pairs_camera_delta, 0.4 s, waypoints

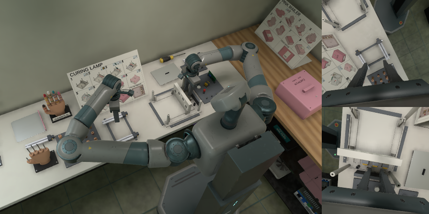R 167 -98 1773, -4 57 82, -50 -73 48, 32. L -231 41 1513, -4 57 82, 13 82 -56, 60. Base. Camera 1464, 4 -57 -82

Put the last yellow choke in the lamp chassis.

R: position x=+135 y=-84 z=+53 rotation rx=+0.5 ry=-6.2 rz=-9.0 grip=+19 | L: position x=+1 y=-1 z=+0 | base forward=+0 left=+0 turn_left=+0.0
